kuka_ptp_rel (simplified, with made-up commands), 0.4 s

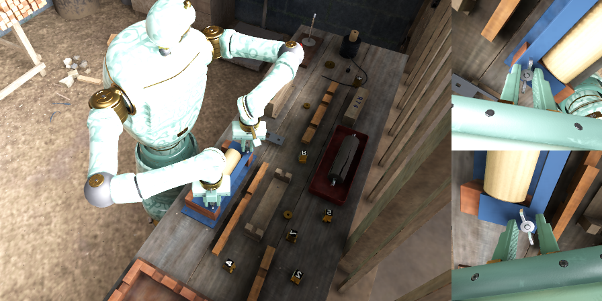R joints 108 43 -87 104 -127 116 -111, 529 -196 894, 2 -2 -100, 71 70 0, 27. L joints 114 22 -93 107 -116 106 3, 471 46 895, 1 -1 -100, -75 -67 0, 18. Torso joints 191. Base. Camera 899 -533 1833, -41 44 -80, 74 68 0

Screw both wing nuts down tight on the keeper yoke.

R: PTP_REL {A1 -0.21, A2 0.01, A3 0.29, A4 -0.59, A5 0.73, A6 -0.10, A7 -0.52}
R: GRIP(0.0)
L: GRIP(0.4)
